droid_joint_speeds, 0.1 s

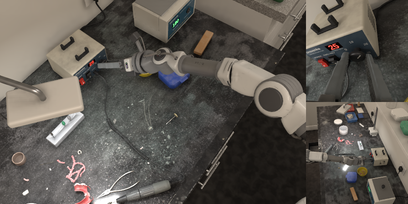R joints -25 78 30 43 -139 -12 -44, 673 577 48, 43 77 -47, 57 -64 -52, 30. Torso joints 223. Camera -7 497 921, 50 -6 -86, -14 -99 -2

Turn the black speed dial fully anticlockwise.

[-0.13, -0.14, -0.10, 0.32, -0.27, 0.70, -0.40, 0.68, 0.000]
